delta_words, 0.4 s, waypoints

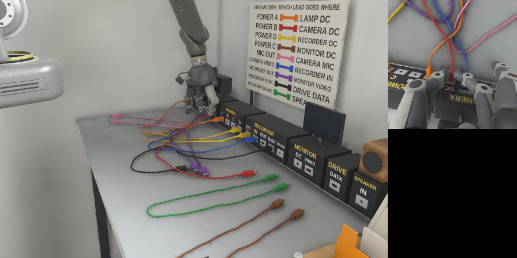R 49 357 1186, 17 99 -3, -49 11 86, 6, tips 0 -18 175, 30 97 175, 0 12 177, -30 107 171. Base. Camera 1267, 0 34 94, 100 0 0

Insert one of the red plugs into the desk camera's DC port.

R right 10 up 1 away 3 tipaway 1 ccw 3 tipright 2 close 6t500520491i500497501m500470484r500502499 B500500500
